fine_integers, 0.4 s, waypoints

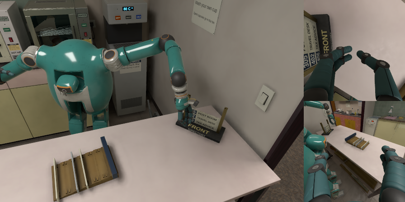R 275 -283 323, 41 86 -31, 91 -42 3, 126, tips 0 -75 146, 12 74 147, -12 74 147. L 338 652 166, 19 27 -95, 81 -58 0, 10, tips 0 14 145, 12 -14 146, -12 -13 146. Base. Camera 1062 475 842, -80 0 -61, -3 100 4
27547,-28293,32282,-17920,-11705,-13303,12610,0,-7489,14559,1151,7362,14674,-1152,7362,14674,33811,65225,16581,-26298,-13534,-4418,1039,0,1415,14525,1151,-1351,14646,-1152,-1318,14616,0,0,0

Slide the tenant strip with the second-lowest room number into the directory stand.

27568,-28281,32279,-17919,-11702,-13305,12610,0,-7487,14559,1152,7360,14675,-1151,7360,14675,42778,53869,15863,-27019,-11973,-6208,1054,0,1383,14525,1152,-1367,14643,-1152,-1289,14613,-1,1,0
